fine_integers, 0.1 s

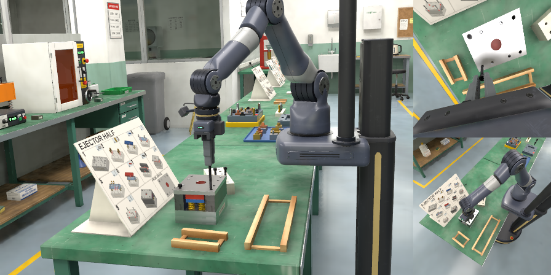R 325 460 190, 0 0 -100, -9 -100 0, 12. Base. Camera 6 1712 531, 25 -95 -21, -97 -24 -5
32544,45980,18959,31341,-1399,23,1192,0,0,0

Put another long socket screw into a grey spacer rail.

32475,45908,18606,31338,-1401,22,0,2,-6,0
